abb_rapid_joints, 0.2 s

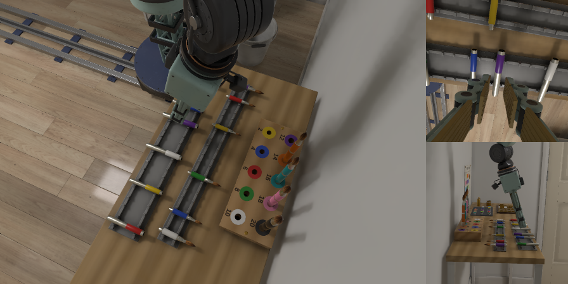R joints -41 48 103 -20 43 148, 615 400 882, -1 -32 -95, 100 -2 -1, 25. Torso joints 164. Camera 882 595 1427, -36 -15 -92, -37 93 -1
MoveAbsJ [-40.8,48.1,103.3,-20.0,43.5,148.1], vmax, fine, tool0;
g_MoveTo 24.7;
Set_torso [164.4];

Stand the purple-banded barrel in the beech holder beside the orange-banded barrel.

MoveAbsJ [-42.6,50.6,100.5,-23.9,49.1,152.6], vmax, fine, tool0;
